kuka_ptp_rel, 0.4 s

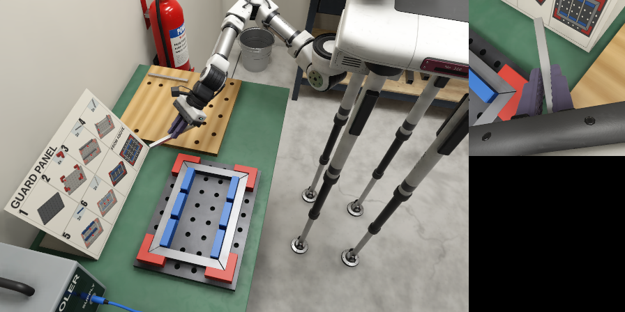R joints 33 107 -90 125 -114 48 57, 676 325 123, 45 57 -69, 79 -62 0, 12. Torso joints 622. Base. Camera 280 952 999, 16 -55 -82, -96 -29 0

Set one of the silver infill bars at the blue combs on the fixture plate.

PTP_REL {A1 -15.52, A2 1.96, A3 -0.58, A4 1.73, A5 -7.33, A6 21.47, A7 28.32}
GRIP(0.0)
